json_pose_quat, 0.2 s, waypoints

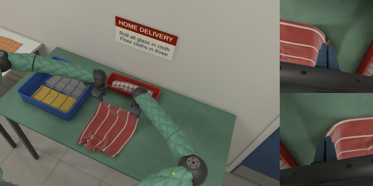R 830 -182 965, 0 0 -100, -100 -3 0, 2. L 820 80 963, 0 0 -100, 100 3 0, 2. Camera 115 -472 2140, 58 24 -78, 47 -88 8
{"right": {"position": [0.830, -0.182, 0.965], "rotation": [0.001, 0.718, -0.696, 0.000], "gripper": 0.002}, "left": {"position": [0.820, 0.080, 0.963], "rotation": [0.001, -0.695, -0.719, 0.002], "gripper": 0.002}}

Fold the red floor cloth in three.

{"right": {"position": [0.852, -0.181, 0.940], "rotation": [-0.001, 0.718, -0.696, 0.001], "gripper": 0.003}, "left": {"position": [0.842, 0.081, 0.939], "rotation": [0.000, -0.694, -0.720, 0.000], "gripper": 0.003}}
